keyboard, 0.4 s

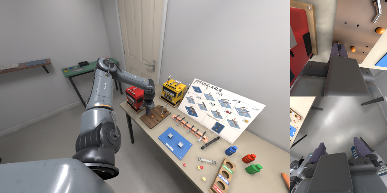R 291 50 -437, 0 100 0, 9 0 -100, 94. L 27 643 563, 0 100 0, 65 0 -76, 10. Base. Head 85 39. Camera 679, 0 63 77, 100 0 0

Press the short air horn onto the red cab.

L> a4 r63 w6 x10
